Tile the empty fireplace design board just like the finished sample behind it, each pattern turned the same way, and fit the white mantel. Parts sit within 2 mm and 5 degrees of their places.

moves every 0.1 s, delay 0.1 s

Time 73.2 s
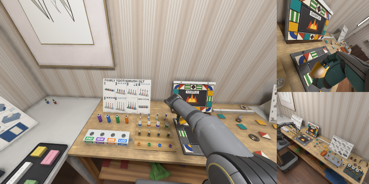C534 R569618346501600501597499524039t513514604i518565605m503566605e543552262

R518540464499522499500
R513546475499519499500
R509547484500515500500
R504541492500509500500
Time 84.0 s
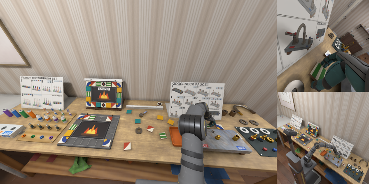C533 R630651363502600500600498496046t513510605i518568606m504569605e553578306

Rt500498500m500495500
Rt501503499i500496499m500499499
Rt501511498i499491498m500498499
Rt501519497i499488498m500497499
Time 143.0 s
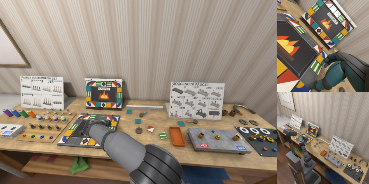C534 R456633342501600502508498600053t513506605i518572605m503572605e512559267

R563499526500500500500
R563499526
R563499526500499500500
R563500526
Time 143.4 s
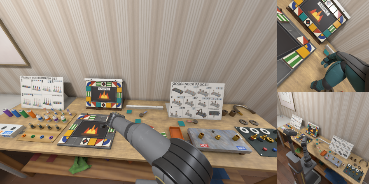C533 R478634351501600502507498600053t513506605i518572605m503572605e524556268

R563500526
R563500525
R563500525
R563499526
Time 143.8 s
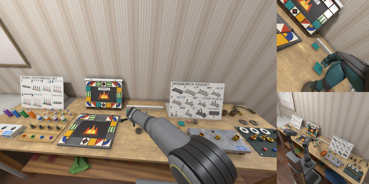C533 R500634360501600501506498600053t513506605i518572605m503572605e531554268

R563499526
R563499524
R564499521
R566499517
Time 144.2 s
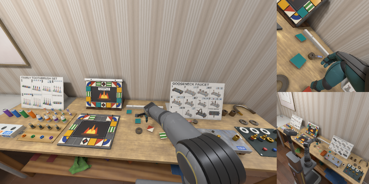C533 R522634368500600501506499600053t513506605i518572605m503572605e535555271

R567498512
R568497507
R568497503500499500500
R567496498
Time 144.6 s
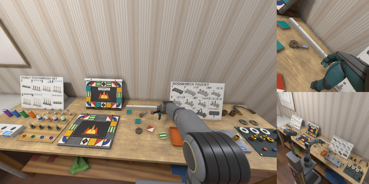C533 R545633371500600501506499600053t513506605i518572605m503572605e540555273

R567496494
R567495489
R566495486
R566495484
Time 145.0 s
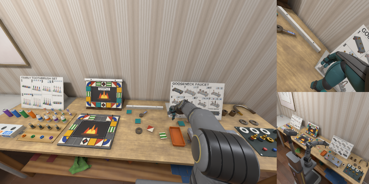C533 R568631368500600501505499600053t513506605i518572605m503572605e545555274

R565495484
R565495484
R565495484500499499500
R566495484e516508518
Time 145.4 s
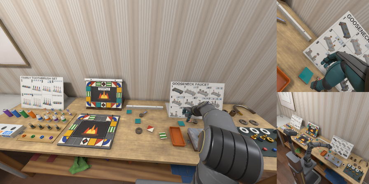C533 R591630363500600502505498600053t513506605i518572605m503572605e550556276

R566496484
R565496485
R565495484500500500500
R565495484
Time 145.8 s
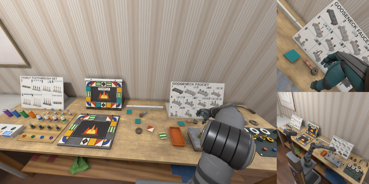C533 R614628357500600501504499600053t513506605i518572605m503572605e557560283

R565495484
R565495484
R563495485
R560496486
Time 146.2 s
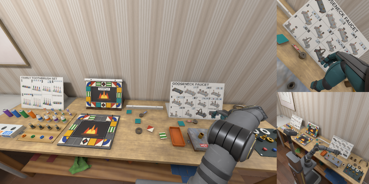C533 R634626352500600501504499600053t513506605i518572605m503572605e567566288

R552497487
R542497490
R529497493
R516498496
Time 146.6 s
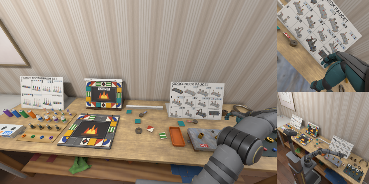C533 R652625348500600501504499600053t513506605i518572605m503572605e581577290

R506499499
hold
hold
R500499501500499500500
hold
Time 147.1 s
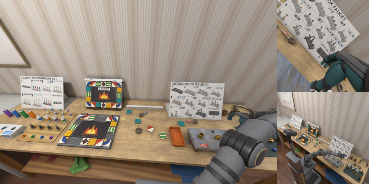C533 R655625347500600501504499600053t513506605i518572605m503572605e585581289

hold
hold
R499500500 B499497500
B495486499
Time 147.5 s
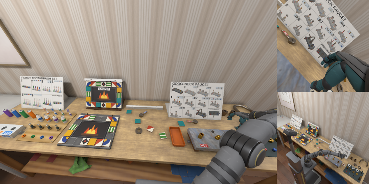C533 R655625347500600501503499600053t513506605i518572605m503572605e586581289

B490472498
B487464498
B488467498
B492480499
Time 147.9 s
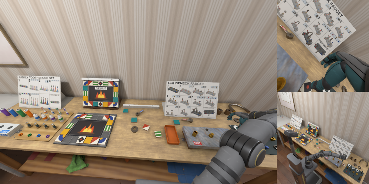C534 R661627346500600501503499600053t513506605i518572605m503572605e593583288

hold
hold
hold
hold
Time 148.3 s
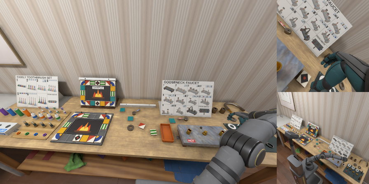C533 R652623348500600501504499600053t513506605i518572605m503572605e582579290

hold
R500500500
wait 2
R500512501
R500525503
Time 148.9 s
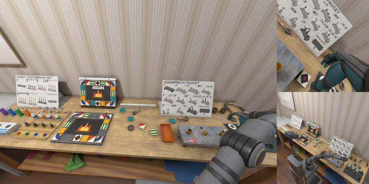C533 R653623347500600501504499600053t513506605i518572605m503572605e583579289

R500537504
R501541504500499500500
R501536503
R500528502
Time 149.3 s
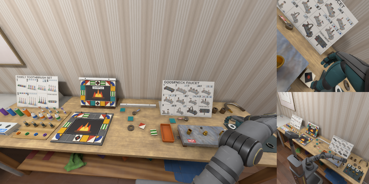C533 R653635348500600502503498600053t513506605i518572605m503572605e584581291

R499516501
hold
R500501500
hold
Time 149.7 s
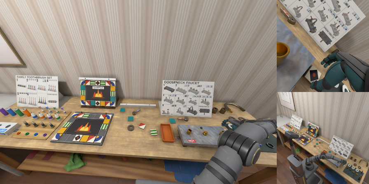C533 R653641349500600502503498600053t513506605i518572605m503572605e584582291

hold
hold
hold
R499500500
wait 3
R500505500
R500510501
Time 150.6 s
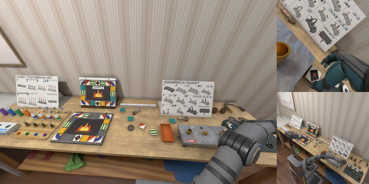C533 R653641349500600502503498600053t513506605i518572605m503572605e584582291

R500515501
R500516501
R500514500
R500511500t500503500i500498500m500497500
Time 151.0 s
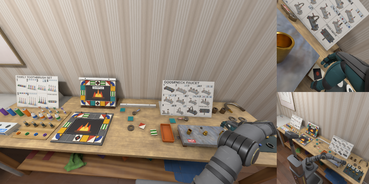C533 R653646349500600502503498600053t513506605i518572605m503572605e585583292

R500506500t500508500i500495500m500495500
R500504500t500510500m500495500
Rt500504500i500495500m500495500
Rt500504500i500495500m500495500
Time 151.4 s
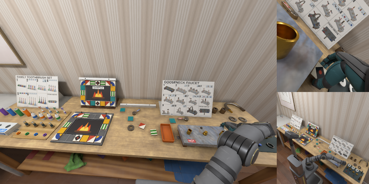C533 R653649349500600502503498600042t513513605i518567605m503567605e585584292

Ri500497500m500499500
Rt501511498i500494499m500498499
Rt501518497i499491499m500496499
R500497500t501518496i499490498m500495498
R500485500t501518496i499488498m500493498
R499469500i500487498m500492499
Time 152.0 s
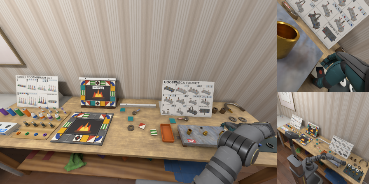C533 R653648349500600502503498600039t513515604i517566605m503566605e585584292

R498452500
R497441500
R494434501
R490432501
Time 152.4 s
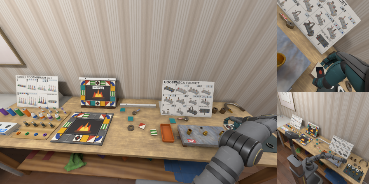C533 R652629349500600502503498600039t513514604i518565605m503566606e583579290

R481436501
R471442502
R455460504e459464494
R443478505500501500500e447458490
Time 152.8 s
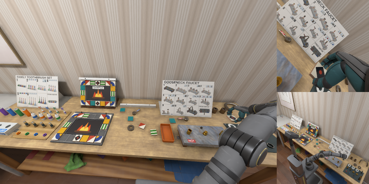C533 R645610349500600502503498600039t513514604i518565605m503566606e579574288

R434492505e443459483
R431498504
R431500504500500500500
R431501504
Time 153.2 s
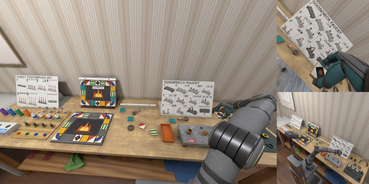C533 R620607351501600502505498600039t513514604i518565605m503566606e556557280

R431501504
R431500505
R431500505
R431500505
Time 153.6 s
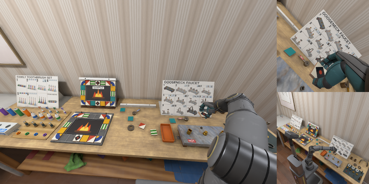C533 R595607353501600502504498600039t513514604i518565605m503566606e546551266

R432500505
R432500505500501501500
R432500505
R431500505
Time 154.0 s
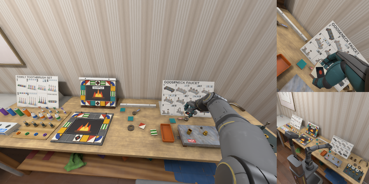C533 R574607354501600502505498600039t513514604i518565605m503566606e544550258

R431500505
R431500505
R432500505
R432500505
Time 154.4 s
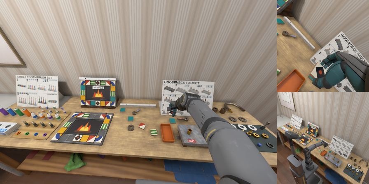C533 R547607356501600502505498600039t513514604i518565605m503566606e541550252

R432500505
R432500505
R432500506
R432500506500501500500
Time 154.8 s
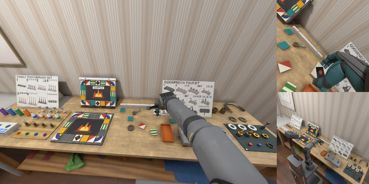C533 R526607358501600502506498600039t513514604i518565605m503566606e539550253

R432501508
R432500510
R433500514
R434500517
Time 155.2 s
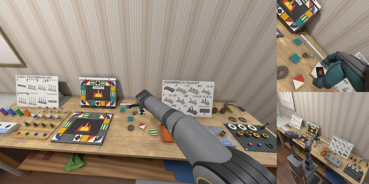C533 R499607361502600502506498600039t513514604i518565605m503566606e536551266

R437502524
R441507529
R451523529
R463540525
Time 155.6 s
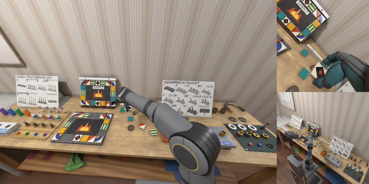C533 R477610370501600502507498600039t513514604i518565605m503566606e529557284

R477551518501501501500
R487554511
R495547505
R499537502
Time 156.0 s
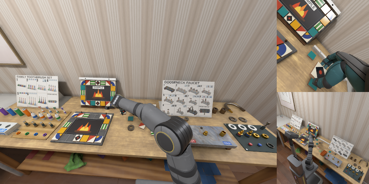C533 R471626375501600502508498600039t513514604i518565605m503566606e525562291

R501522501
R501510500
hold
hold
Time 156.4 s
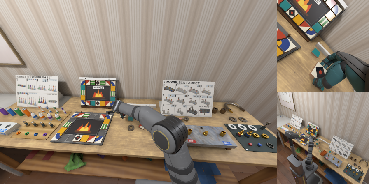C533 R470634375501600503507497600039t513514604i518565605m503566606e523564293

hold
hold
hold
R502499500
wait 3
Rt500518497m501493498 B500501500
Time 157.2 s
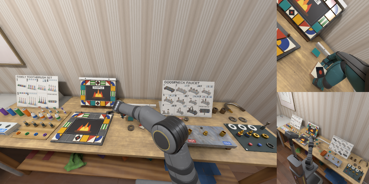C533 R471634375501600502508497600039t513514604i518565605m503566606e523564293

B500507500
B501517500
B502530500
B503542500
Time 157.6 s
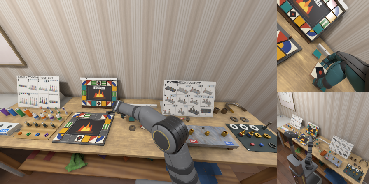C534 R467635375500600503507497600039t512514605i518565605m504565605e519566293

Ri499490498m500494498 B504552500
B504559500
B504564499
B504565499
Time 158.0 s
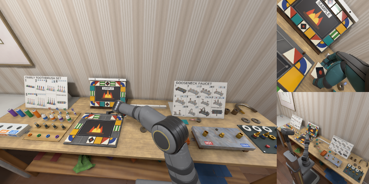C534 R465636372501600502507497600039t512514605i517565605m504566605e517567291

B504564500
B504561500
Rt502519496i500489498 B504555500
B503547500
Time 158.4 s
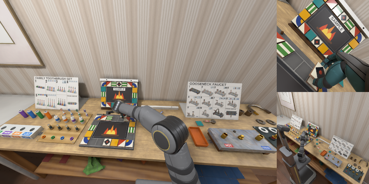C534 R463636373501600502507498600039t512514605i517565605m504566605e516566291

B502536500
B502524500
B501511500
hold
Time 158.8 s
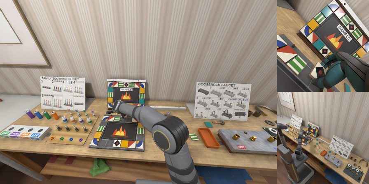C534 R476636376501600502507498600039t512514605i518565605m504566605e530566294

hold
hold
hold
hold
